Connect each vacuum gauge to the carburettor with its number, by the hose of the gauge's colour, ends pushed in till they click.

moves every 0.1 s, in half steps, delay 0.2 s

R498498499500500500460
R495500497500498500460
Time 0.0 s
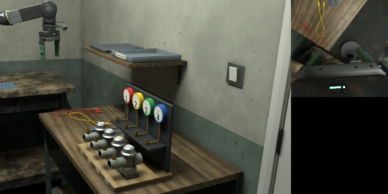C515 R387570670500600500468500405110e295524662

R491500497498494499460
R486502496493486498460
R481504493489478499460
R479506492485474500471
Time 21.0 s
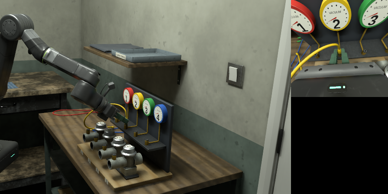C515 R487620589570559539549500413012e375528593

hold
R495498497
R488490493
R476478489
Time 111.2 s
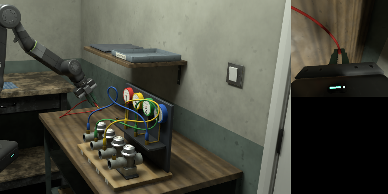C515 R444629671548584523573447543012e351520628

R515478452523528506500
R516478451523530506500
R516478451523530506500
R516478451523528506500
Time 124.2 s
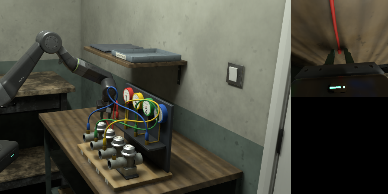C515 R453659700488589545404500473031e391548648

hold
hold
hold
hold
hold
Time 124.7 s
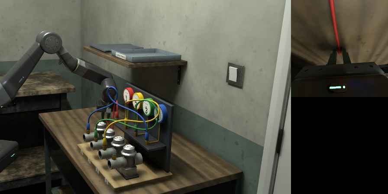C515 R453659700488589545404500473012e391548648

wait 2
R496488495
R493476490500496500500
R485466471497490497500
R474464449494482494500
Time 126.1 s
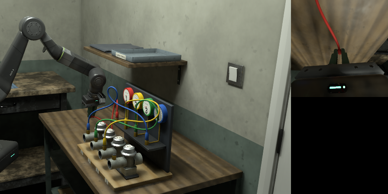C515 R436645668483595525423503436012e377532635

R470454415491470484500
R477444417492474480500
R484438419493474477500
R487436422494474475500
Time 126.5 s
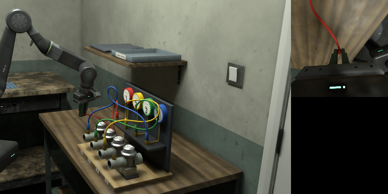C515 R429636650488598515441505420012e365524626

R487436424494476475500
R487436422492476475500
R489436422490476474500
R487436424490476474500
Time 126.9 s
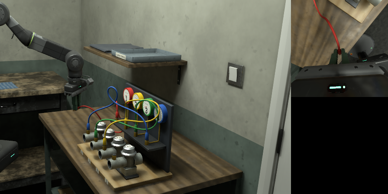C515 R426622632504599510459511410012e347517616

R487436424489476476500
R487436424487476477500
R489436424487476477500
R491438423487476477500
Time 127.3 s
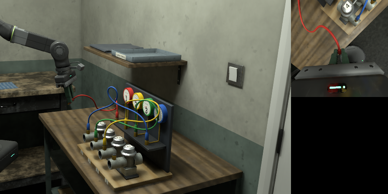C515 R423608615522598505479510403012e328514608

R502450424489478478500
R517464424493476477500
R536482420497474478500
R551498420504474478500
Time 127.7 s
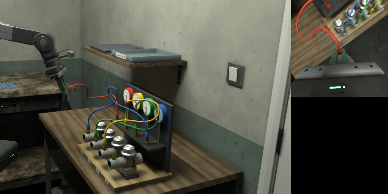C515 R423596599538593503498504400012e313515606

R557506420506474479500
R557506420506474477500
R557506420506474477500
R557506418505474475500
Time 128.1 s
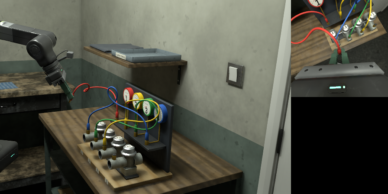C515 R434595581551585515519505402012e321514607

R557506420505476475500
R558506422503478476500
R559514426504480478500
R561524431504486480500
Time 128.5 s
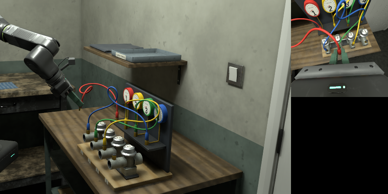C515 R446597562561574528538504408012e339516599

R565534440504492484500
R568542448503496489500
R568546450504500493500
R568546448504500493500
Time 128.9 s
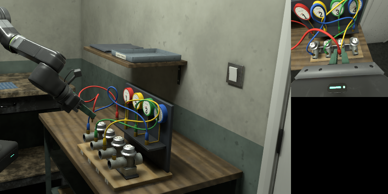C515 R461603547567565537548501412012e357522584

R563546452504500493500
R554546458502500493500
R538546474501500496500
R519544488501500496500
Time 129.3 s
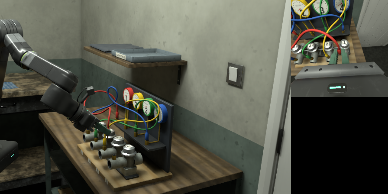C515 R475614536570560539549501413012e372532571

R506532498
R498520501
hold
R499502502
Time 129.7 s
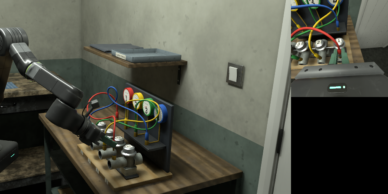C515 R480623533571558540549500413012e379539565

R499498502
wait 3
R499498504
R498498507
hold
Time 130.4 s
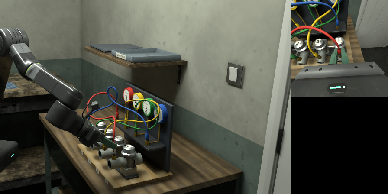C515 R480624533571558540549500413012e380540565

R499496502
hold
hold
hold
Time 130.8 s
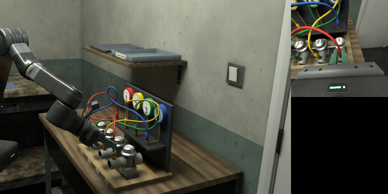C515 R480623533571558540549500413012e379539565

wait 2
R499508504
R501518504
R501520504
R499516502
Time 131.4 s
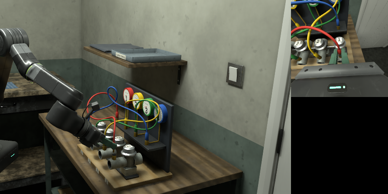C515 R480625534571558540549500413012e380540565

R497510503
hold
hold
R499512502
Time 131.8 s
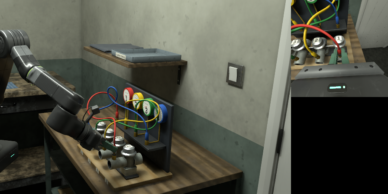C515 R480627534572558540549500413012e381541564

R499518502501500502500
R497520503502500499500
R497524503503500497500
R499524502501500502500
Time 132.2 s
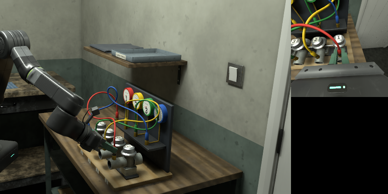C515 R480628533572557540549500413012e381541564

R499518502497500509500
R499516502493500512500
R499514502495500512500
R499508502498500507500
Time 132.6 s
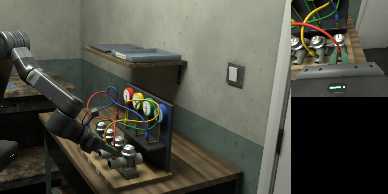C515 R480629534572557540548500412012e382542563

R499502502500500500500
R499500502
hold
hold
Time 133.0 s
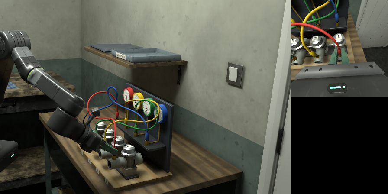C515 R480629534571558539548500412012e382542564

R499500502500500500519
hold
hold
hold
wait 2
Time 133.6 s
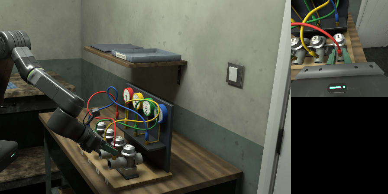C515 R480630534571558540548500413031e382542564

R494494500
R486490496
R476480489
R466466483
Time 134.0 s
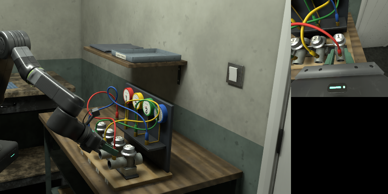C515 R480629533571558539548500412031e382542564

R458454479
R454444479
R451446475
R448452474
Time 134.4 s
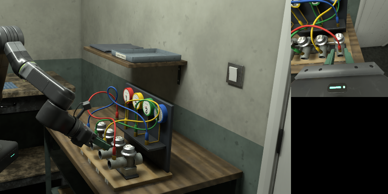C515 R472621529571558539548500412031e376538564

R453466477
R466480485
R481490493
hold
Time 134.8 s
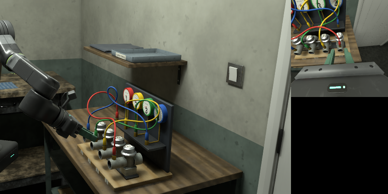C515 R462612523571558539548500412031e368533565

hold
hold
hold
hold
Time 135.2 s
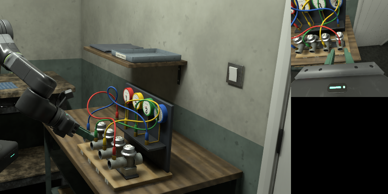C515 R461612523571558539548500412031e367533564

hold
hold
hold
hold
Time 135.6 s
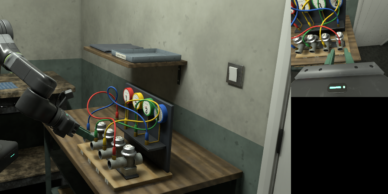C515 R461612523571558540548500412031e367533564

hold
hold
hold
hold
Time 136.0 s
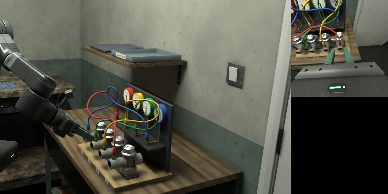C515 R461612523571558540548500412031e367533564

done
